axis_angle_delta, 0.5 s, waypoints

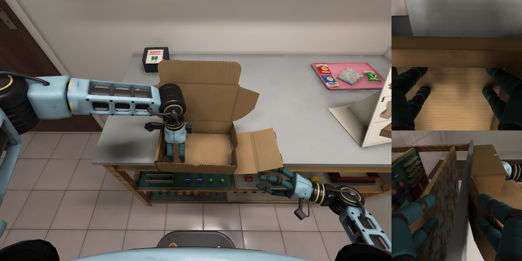R 326 -222 788, 37 91 -18, 7 17 98, 55, tips 19 -36 132, 19 35 131, -19 35 131, -19 -35 131. L 425 64 817, 0 0 -100, 100 -3 0, 78, tips 19 47 131, 19 -47 131, -19 -47 131, -19 46 131. Base. Head 1 55. Camera 122 0 1342, 58 1 -82, 1 -100 0

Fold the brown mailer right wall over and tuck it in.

right position: 1.3 1.7 6.6; rotation: -0.69 0.13 0.71 29.8; gripper: 5.5; thumb: 0.0 0.0 0.0; index: 0.0 0.1 0.0; middle: 0.0 0.2 0.0; ring: 0.0 -0.1 0.0
left position: -0.1 0.0 -0.8; rotation: 0.71 -0.24 0.66 0.2; gripper: 7.9; thumb: 0.0 -0.1 0.0; index: 0.0 -0.1 0.0; middle: 0.0 -0.2 0.0; ring: 0.0 0.2 0.0
